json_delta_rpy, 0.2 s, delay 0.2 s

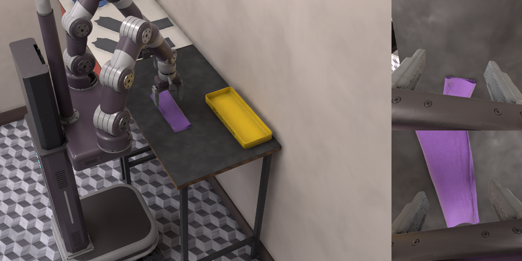R 356 4 866, 0 1 -100, -100 1 0, 94. L 337 213 888, -1 -1 -100, 100 -1 -1, 94. Base. Camera -294 -1568 2336, 32 64 -70, 90 -44 0

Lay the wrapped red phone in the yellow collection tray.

{"right": {"position": {"x": 0.6, "y": -0.1, "z": 0.2}}, "left": {"position": {"x": -0.1, "y": -0.4, "z": 0.1}}}
